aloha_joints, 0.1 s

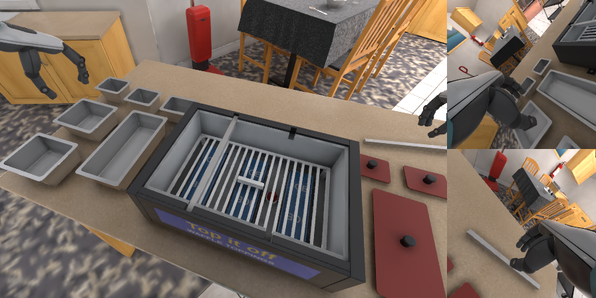R joints 109 75 -107 81 83 -45 18, 578 -530 74, 0 0 -100, 99 -14 0, 26, tips 15 26 124, 21 68 126, 5 67 125. L joints 70 44 -18 84 68 -96 -18, 595 350 185, 0 0 -100, -82 58 0, 57, tips 15 -11 124, 21 -83 126, 4 -83 126. Torso joints 221. Base. Head 0 50. Camera 181 0 458, 64 0 -77, 0 -100 0
[1.219, 0.769, -0.313, 1.468, 1.187, -1.673, -0.312, 0.60, 0.015, -0.011, 0.124, 0.021, -0.083, 0.126, 0.004, -0.083, 0.126, 1.908, 1.316, -1.866, 1.408, 1.445, -0.785, 0.315, 0.28, 0.015, 0.026, 0.124, 0.021, 0.068, 0.126, 0.005, 0.067, 0.125, 0.221, 0.000, 0.000, 0.000, 0.002, 0.874]

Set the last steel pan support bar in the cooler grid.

[1.218, 0.771, -0.311, 1.470, 1.188, -1.673, -0.311, 0.60, 0.015, -0.011, 0.124, 0.021, -0.082, 0.126, 0.004, -0.083, 0.126, 1.818, 1.293, -1.877, 1.344, 1.470, -0.678, 0.279, 0.28, 0.015, 0.026, 0.124, 0.021, 0.068, 0.125, 0.005, 0.067, 0.125, 0.220, 0.000, 0.000, 0.000, 0.004, 0.873]
